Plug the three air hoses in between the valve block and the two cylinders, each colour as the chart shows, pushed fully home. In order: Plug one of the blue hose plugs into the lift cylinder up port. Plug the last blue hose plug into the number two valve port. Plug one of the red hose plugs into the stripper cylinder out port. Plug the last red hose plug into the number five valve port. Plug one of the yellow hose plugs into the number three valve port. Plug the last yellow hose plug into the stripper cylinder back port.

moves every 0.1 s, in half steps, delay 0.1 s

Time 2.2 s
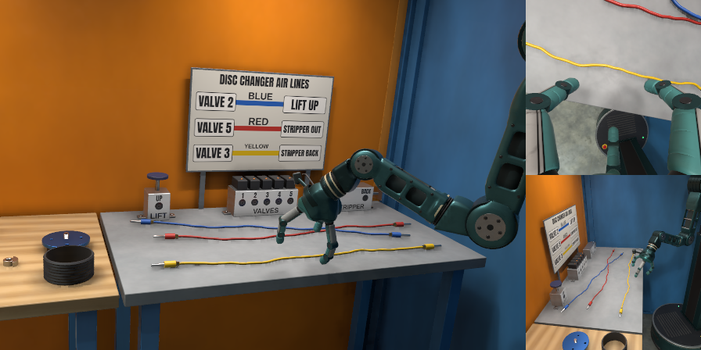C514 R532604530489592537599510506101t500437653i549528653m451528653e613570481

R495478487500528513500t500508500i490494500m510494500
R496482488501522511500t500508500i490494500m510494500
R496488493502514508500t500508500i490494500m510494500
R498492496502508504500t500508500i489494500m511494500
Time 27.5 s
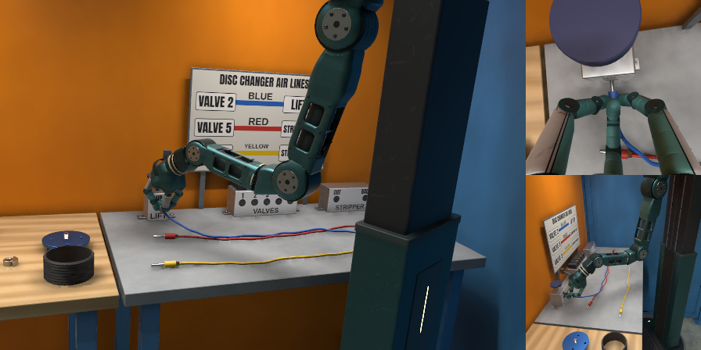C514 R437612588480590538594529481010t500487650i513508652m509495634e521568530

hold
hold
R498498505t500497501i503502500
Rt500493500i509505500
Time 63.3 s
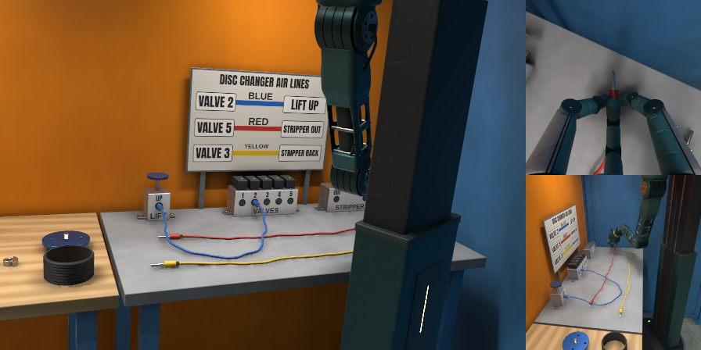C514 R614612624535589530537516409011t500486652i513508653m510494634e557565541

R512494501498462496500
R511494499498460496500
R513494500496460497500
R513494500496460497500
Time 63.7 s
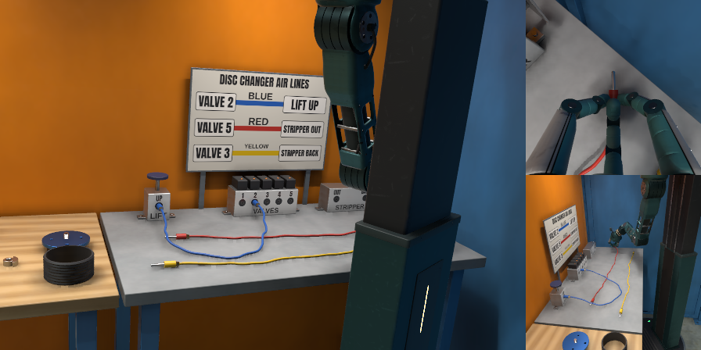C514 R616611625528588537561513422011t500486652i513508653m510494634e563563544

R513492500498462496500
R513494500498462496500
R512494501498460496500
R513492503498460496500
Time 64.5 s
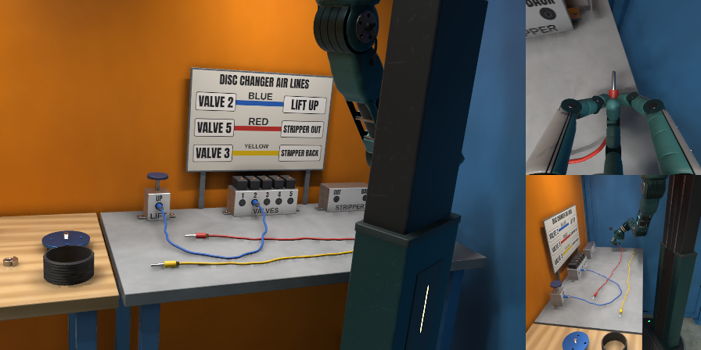C514 R621608626509587548594508467011t500486652i513508653m510494634e580552552

R508494503498462496500
R482494505499466498500
R452496506498472501500
R417500508496482504500
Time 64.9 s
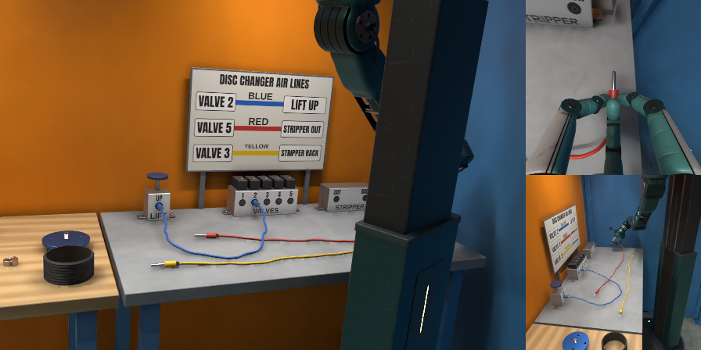C514 R617607627499587548599507490011t500486652i513508653m510494634e584547557

R396500508495492507500
R386502509495498507500
R386502510496500506500
R386502510496500506500
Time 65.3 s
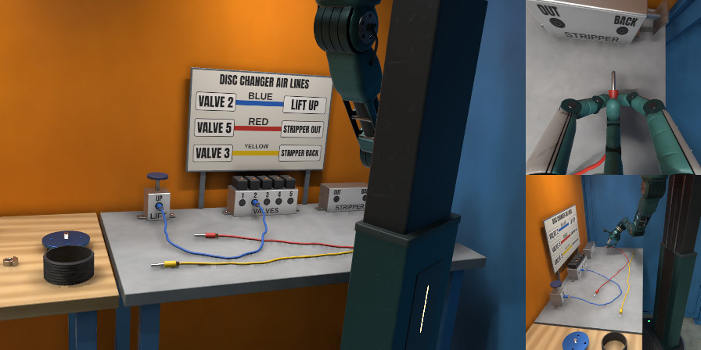C514 R595607628494589545599511493011t500486652i513508653m510494634e571556554

R392504512496498506500
R412510517
R437514523497500504500
R462516522
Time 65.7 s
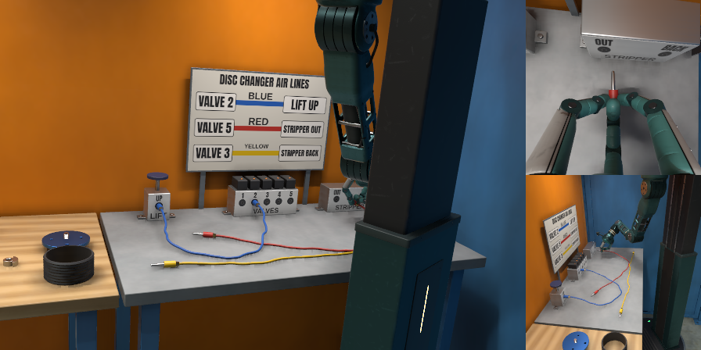C514 R577609632491590543599513493011t500486652i513508653m510494634e561561552

R478514518
R490508512
R496504506
hold
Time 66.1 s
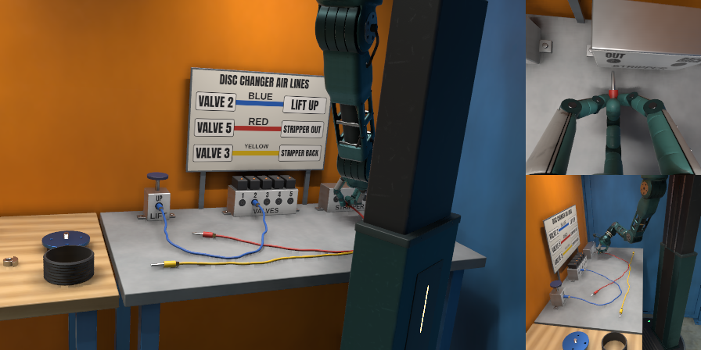C514 R574611634490590542599514493011t500486652i513508653m510494634e560560554

R498500501
hold
hold
R496498506500502500500
R491498513502506499500
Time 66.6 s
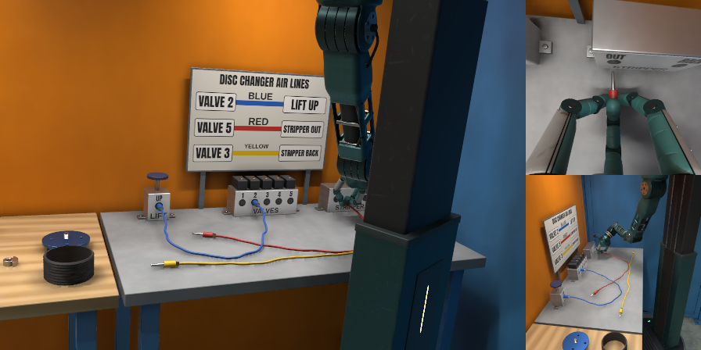C514 R573611635490590543599514493011t500486652i513508653m510494634e560560554

R490500516
R493500513
R496500511
R498500510
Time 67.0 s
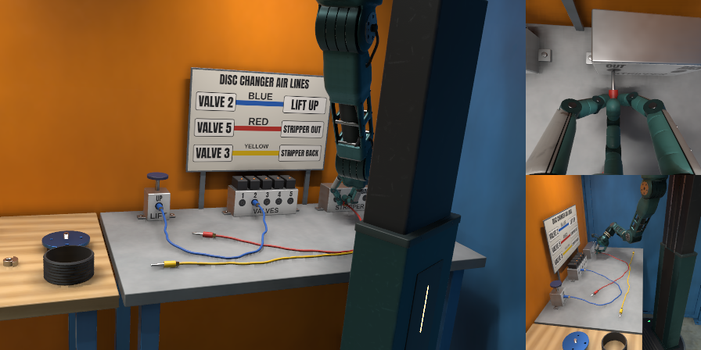C514 R572611638492590543599514491011t500486652i513508653m510494634e559560555

R499500507
hold
R498500501
hold
hold
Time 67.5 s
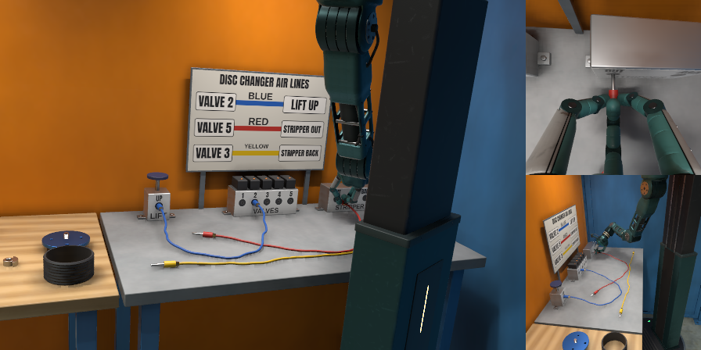C514 R571611639492590543599514491011t500486652i513508653m510494634e560559556

hold
R498500505
R496500509
R493498513
R496498513
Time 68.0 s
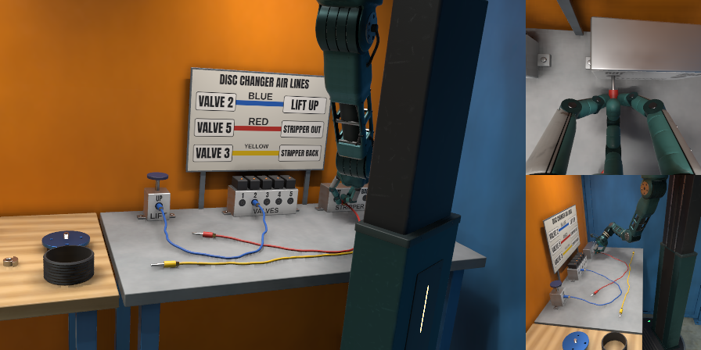C514 R571612640492590543599514491010t500486652i513508653m510494634e560559557

R496498513
R496498513
Rt500499501i499499499
Ri498499499
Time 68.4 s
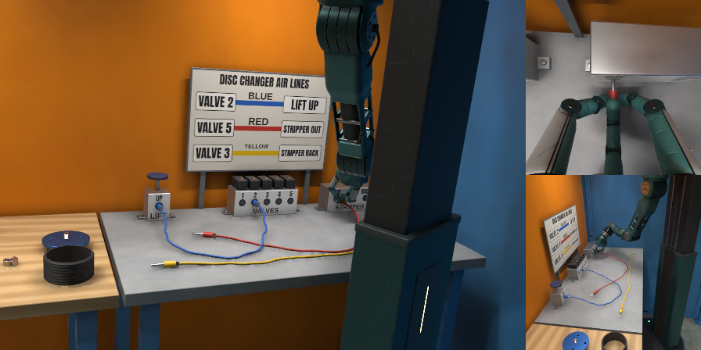C514 R571611641492590543599514490010t500486652i513507653m510494634e560558558

Rt500500501i497498498
Ri496498498
Rt500492500i504502499
Rt500486499i509505499
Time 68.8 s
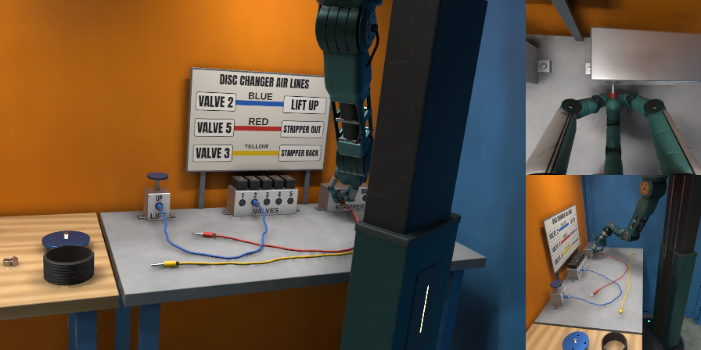C514 R570611642492590543599514491011t500485654i512507652m510494634e560558558

R498502501t500489497
Rt500494499i506504501
Rt500503500i501501501
Rt500505501i499499501
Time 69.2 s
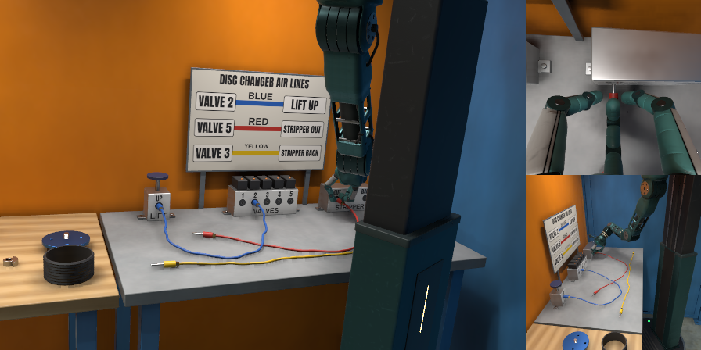C514 R570611642492590543599514491025t500473652i521512652m510494634e560558558

hold
Rt500503500
hold
hold
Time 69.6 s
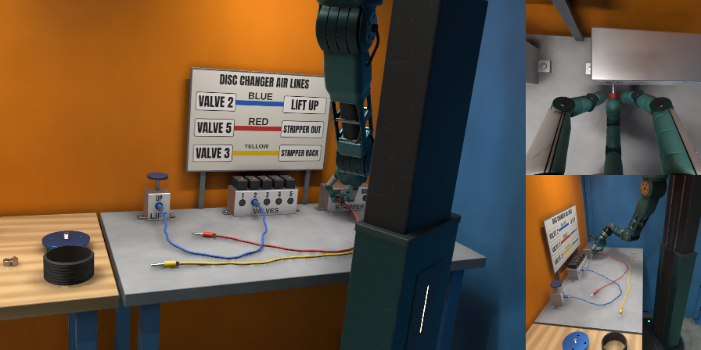C514 R570611642492590543599514491020t500478652i519511652m510494634e560558558

R504504487
R510506475
R510506470
R507504479
R504504487
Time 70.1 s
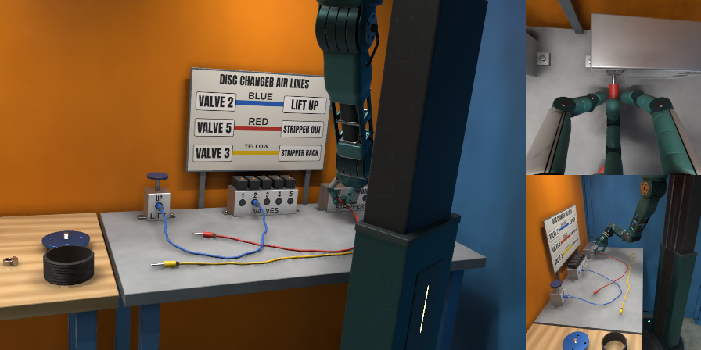C514 R572612638492590544599514491020t500478652i519511652m510494634e559560554

R502502495
R502500499
hold
hold
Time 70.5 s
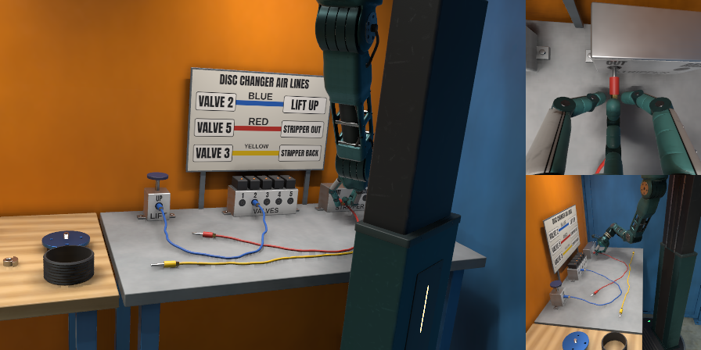C514 R572613637492590543599514491020t500478652i519511652m510494634e559560554

hold
Rt500511501i491495501
hold
Rt500510500i491495500
Rt500504499
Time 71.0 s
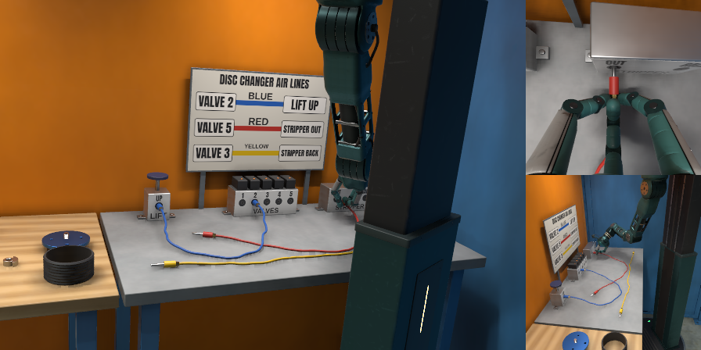C514 R572613637492590543599514491009t500488654i513507654m510494634e559560554

Rt500503499i493496498
Rt500505497i491495496
Rt500506497i488493495
Rt500508496i487492493
Rt500509495i486492491
Rt500510495i486492491
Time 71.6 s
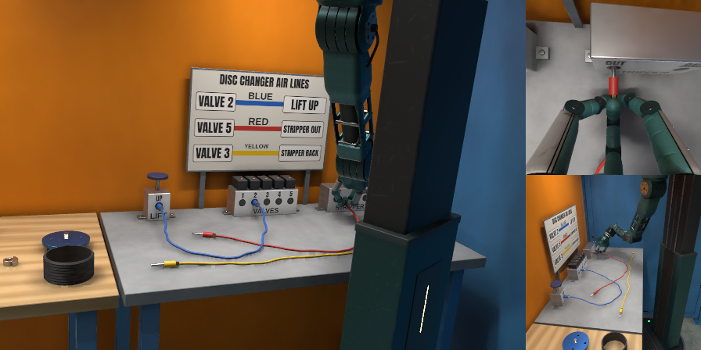C514 R572613637492590543599514491007t500488653i510506654m510494634e559560554

hold
hold
R497498504
R496496509
R496496513
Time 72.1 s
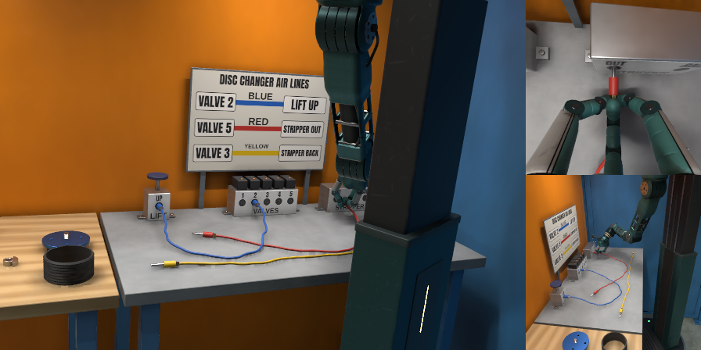C514 R572613637492590543599514490006t500489653i510506653m510494634e559560555

R495496516t500502500i498499499
R493498517i497498498
R490498521t500503500
R489498523t500505499i494497497
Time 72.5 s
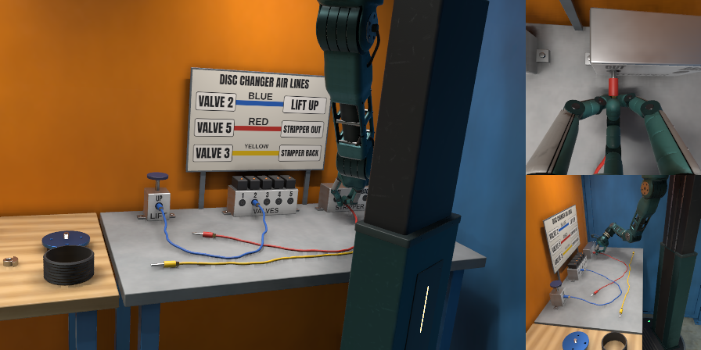C514 R572612638492590543599514490007t500488653i510506653m510494634e560559556

R490496525t500506497i493496496
R489496528t500507496i492495496
R488496530
R486496534
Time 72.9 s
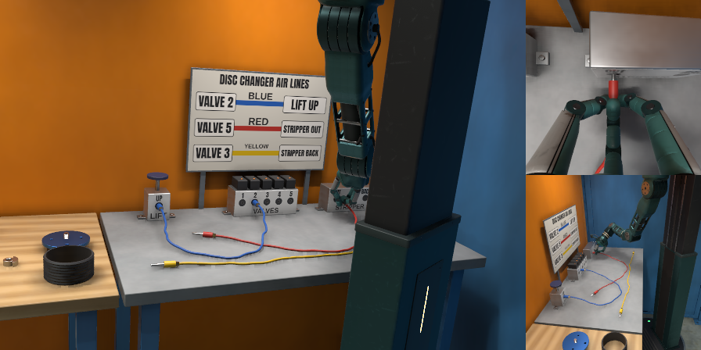C514 R571612639492590542599514490006t500489653i510506653m510494634e560558558

R487496531503498501500t500502499i497498500
R490496525t500503498i496498499
Ri494497499
R495496512t500505497i493496498
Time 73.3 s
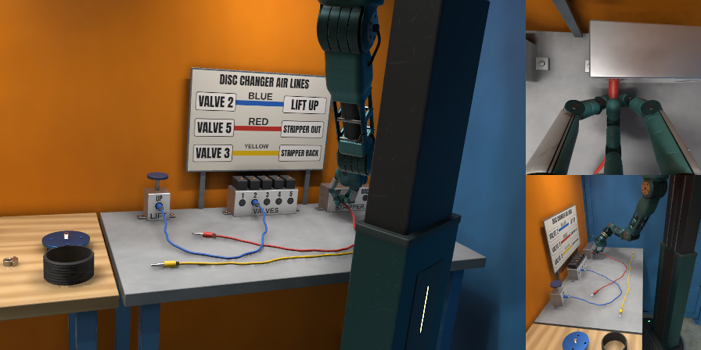C514 R570613641491590542599514490007t500488653i510506653m510494634e560557559

R497496504t500506497i492495497
R499498498t500508497i491495496
R501498493
R500498491
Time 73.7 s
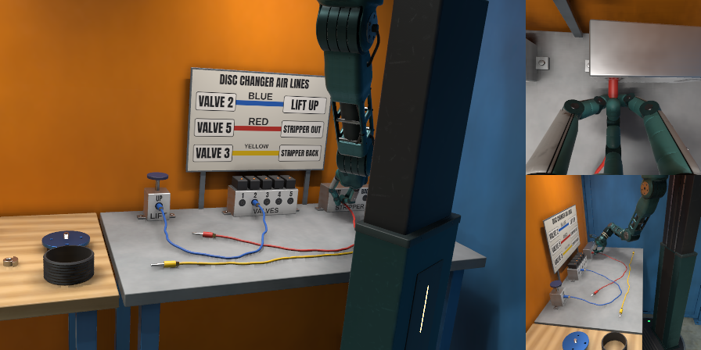C514 R571613641491590543599514491007t500488653i510506654m510494634e560558557

R500500491
Rt500503498i497498497
R501500493t500504497i497498496
Rt500506496
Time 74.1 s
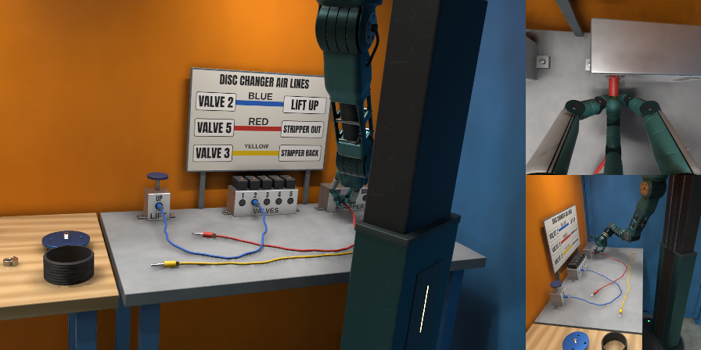C514 R571613640491590543599514491008t500488653i511507654m510494634e560559557

Rt500507496i494496495
R499498498t500494498i505503498
Rt500490497i509505499
Rt500489497i509505499
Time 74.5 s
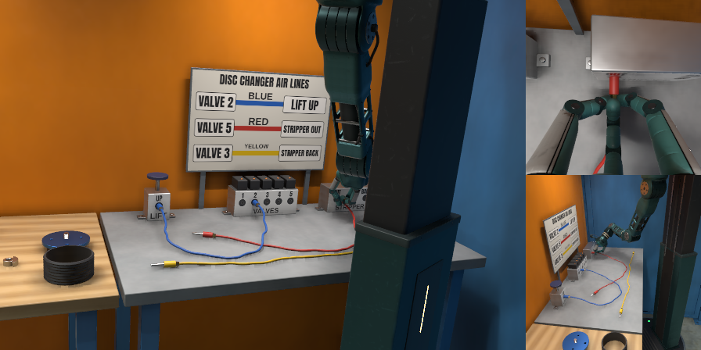C514 R571613640491590543599514491009t500488651i513508651m510494634e560559557

Rt500488500i509505501
Rt500495503i502501502
R501500502t500499503i499499501
Rt500503502
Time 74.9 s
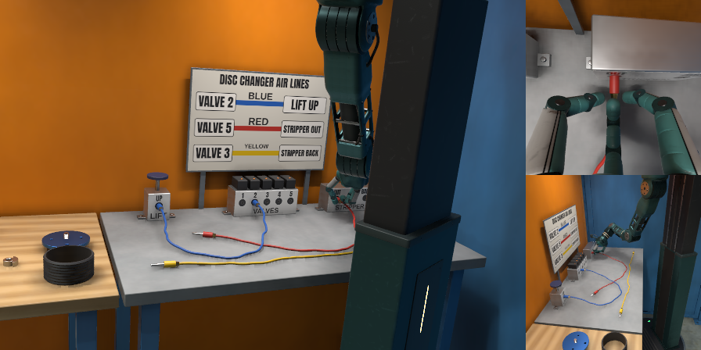C514 R571612640491590543599514491024t500475651i522512653m510494634e560559557

hold
hold
hold
R496482488
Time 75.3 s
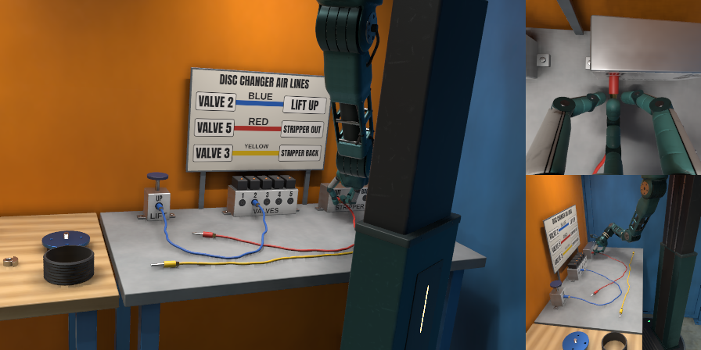C514 R571612640491590543599514491020t500478652i519511653m510494634e560559557

R487466475500496500500
R457468459501488497500
R425482448503480496500
R404494443503476496500
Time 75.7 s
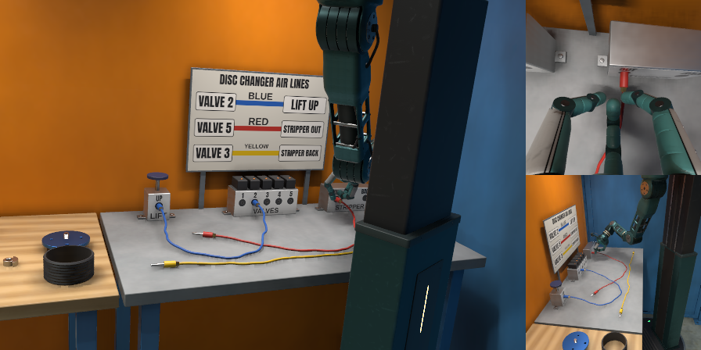C514 R563607633489589543599513498020t500478652i519511652m510494634e555563550

R400498443501474497500
R402500444499472498500
R404502443500472500500
R406502442500474500500
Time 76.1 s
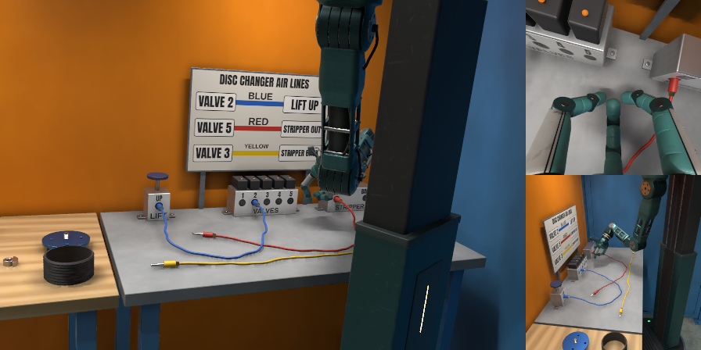C514 R543607621483589541598511517020t500478652i519511652m510494634e546568539

R405502440498474501500
R405500440498472501500
R405500440498470501500
R407500440496470502500
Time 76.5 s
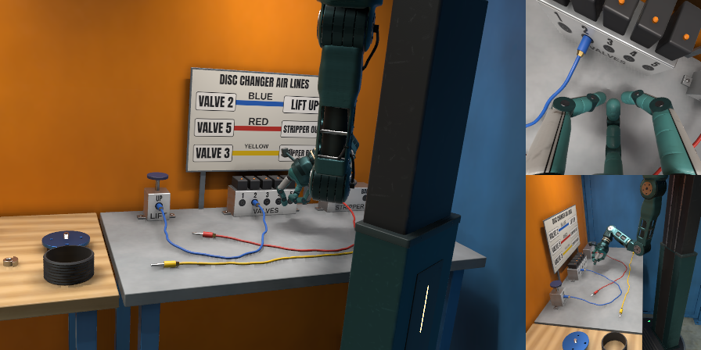C514 R523607608476590537593510535020t500478652i519511652m510494634e540570530

R409500439495470503500
R408500437495470503500
R408500437494468501500
R409502436494466501500
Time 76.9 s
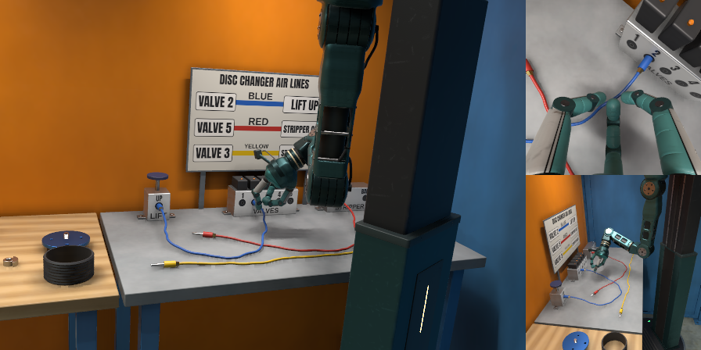C514 R504607595469591528583512554020t500478652i519511652m510494634e538570524

R409500436494466501500
R411500435492464502500
R414502436492464502500
R428504447493470504500
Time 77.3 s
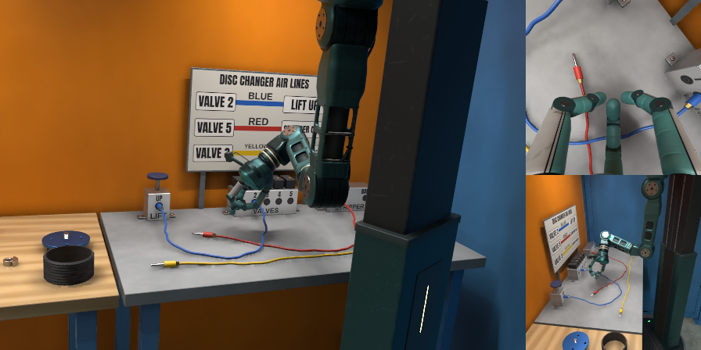C514 R486607581464592515568515572020t500478652i519511652m510494634e537570523

R445508458495476503500
R464512473496484502500
R478514484498490501500
R490512494498496501500
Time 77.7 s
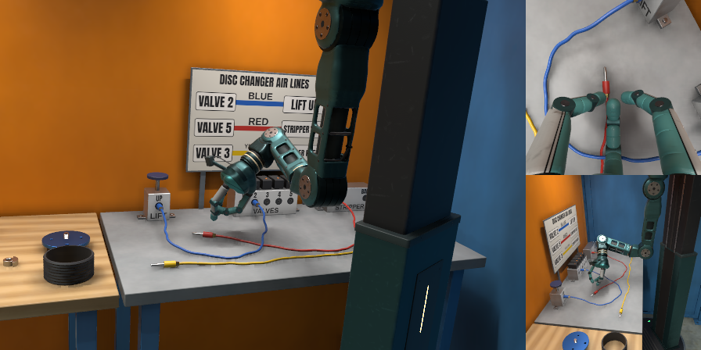C514 R477609574462592508558517580020t500478652i519511652m510494634e536570524

R495506498
hold
hold
hold
R489524492500496500500
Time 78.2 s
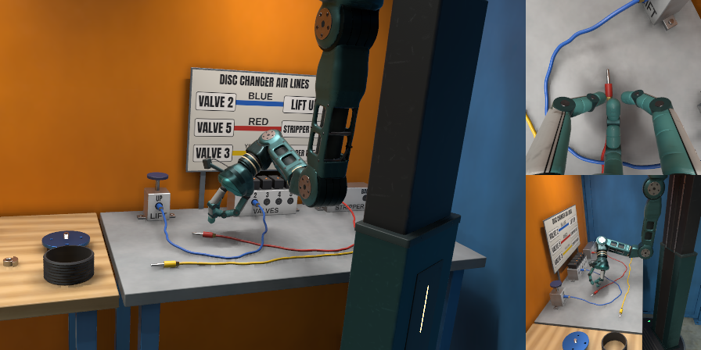C514 R477610574461592507558518580020t500478652i519511652m510494634e536570524

R480546488500494500500
R485550488
R493536495500498500500
R499524498
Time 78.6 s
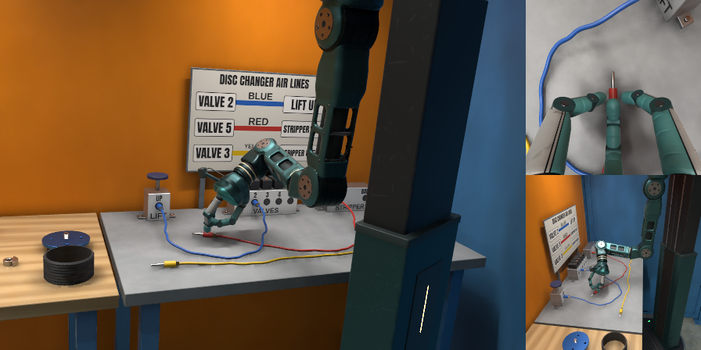C514 R474618572461592506555518581020t500478652i519511652m510494634e536570524

R501514502
R501508502
hold
hold
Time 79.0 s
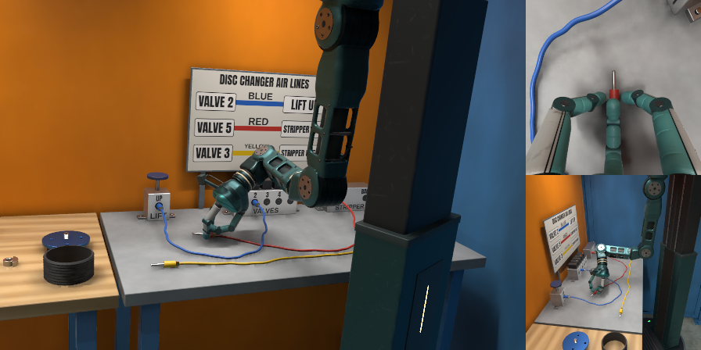C514 R474621572461592506555518582020t500478652i519511652m510494634e536570524

hold
Rt500508500i493496500
hold
hold
Ri496498499
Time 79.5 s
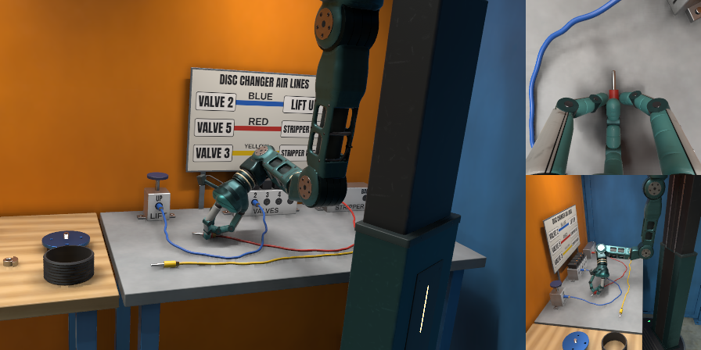C514 R474621572461592506555518582013t500484652i515509653m510494634e536570524

Rt500503500i494497499
Rt500505500i492495498
Rt500506499i490494497
Rt500507497i489494495
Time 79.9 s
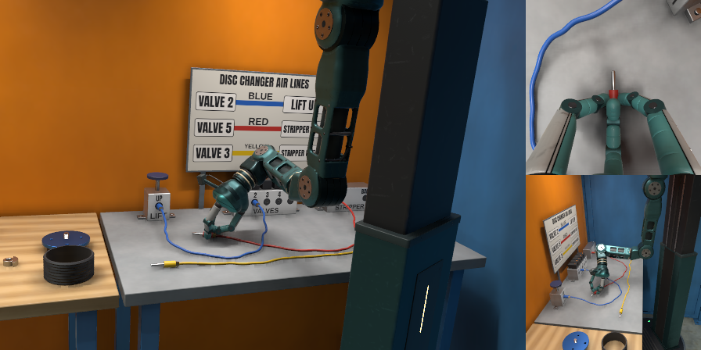C514 R474621572461592506555518582012t500485654i514508654m510494634e536570524

Rt500508496i488493493
Rt500508494i489494493
hold
hold
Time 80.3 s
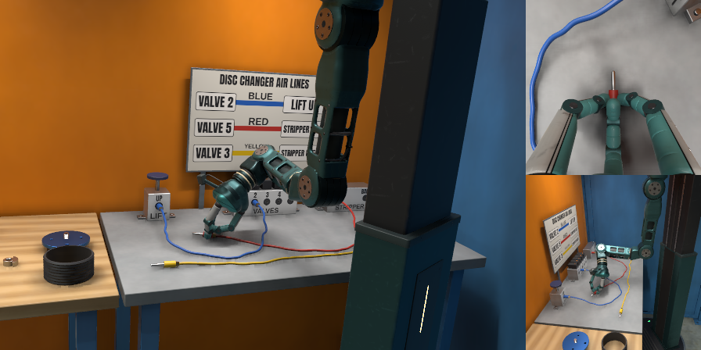C514 R474621572461592506555518582011t500486653i513508653m510494634e536570524

hold
R502500499
R502498499
hold
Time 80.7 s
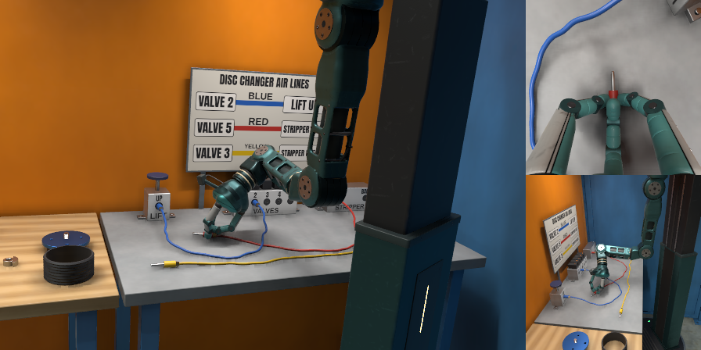C514 R474621572461592506555518582011t500486652i513508653m510494634e536570524

R498496501
R498494501
R498492501
R500490500
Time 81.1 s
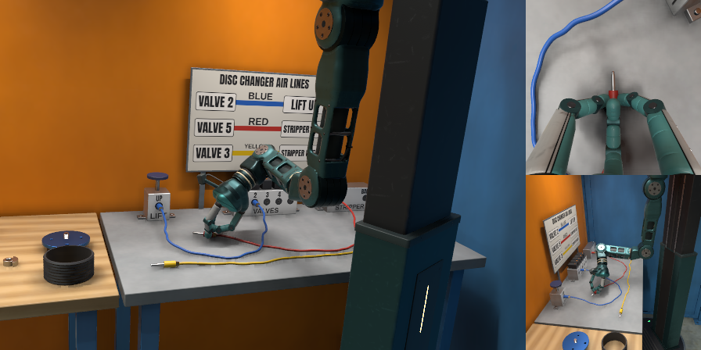C514 R474620572461592506555518582011t500485652i513508653m510494634e536570524

R500484500
R500480500500502500500
R500476500500506500500
R500474500500512500500
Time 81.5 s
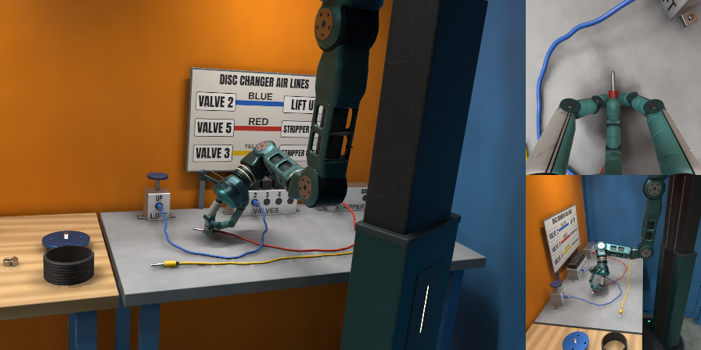C514 R474617572461592507556518581011t500485652i513508653m510494634e536570524

R498478501500518500500
R496486500500524500500
R496488500500532500500
R496486502500538500500
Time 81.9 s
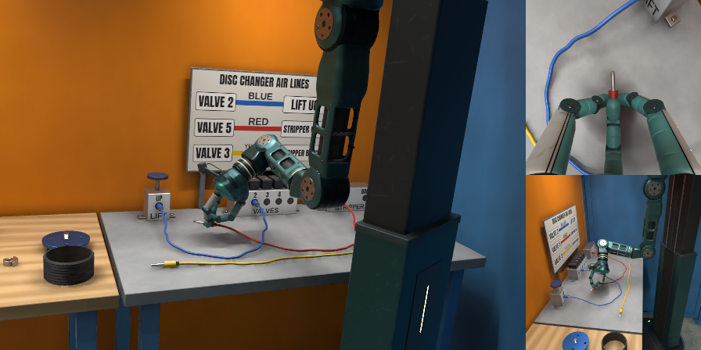C514 R473613572463592512567518572011t500486652i513508653m510494634e538570520

R496486502501540502500
R494486501501540502500
R494486501500540500500
R495486503500540500500
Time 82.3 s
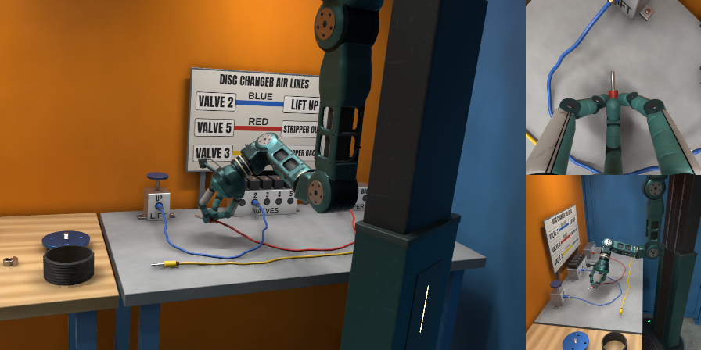C514 R473610573467592522584518551011t500486652i513508653m510494634e542570514

R495488503501540502500
R503488505501540502500
R532490524500534500500
R567494544500528500500
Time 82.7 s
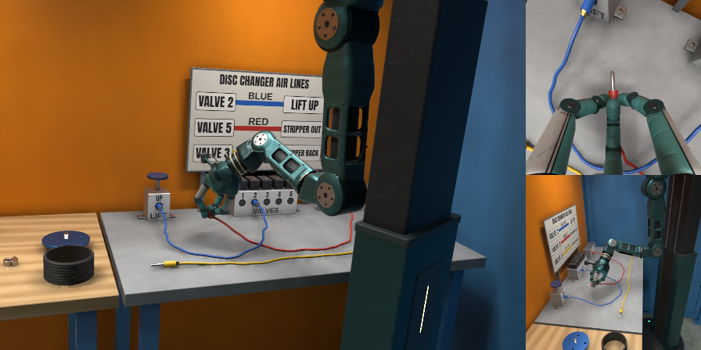C514 R473607574475592530595518525011t500486652i513508653m510494634e545570511

R590500558500522500500
R598500560500518500500
R599502562499514498500
R598502560497514499500
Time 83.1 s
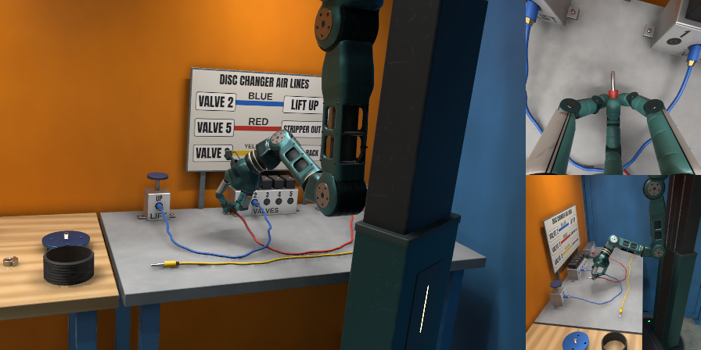C514 R491607586479592533598519511011t500486652i513508653m510494634e541570508

R599502562499516498500
R599500562499516498500
R599500562499514498500
R600502561497514499500
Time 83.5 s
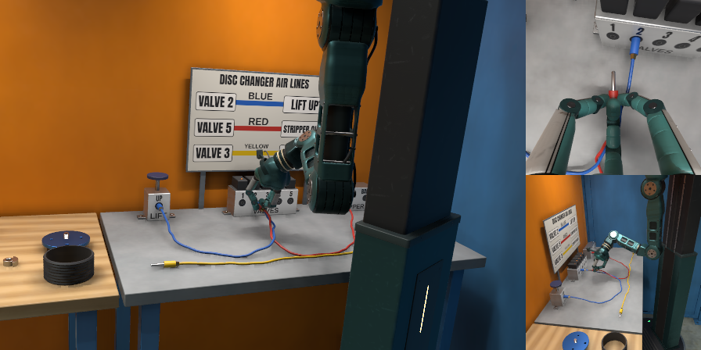C514 R511607598482592534598519500011t500485652i513507653m510494634e538570516

R600502564497516499500
R592502563499516498500
R572508558499512498500
R546514551499508498500
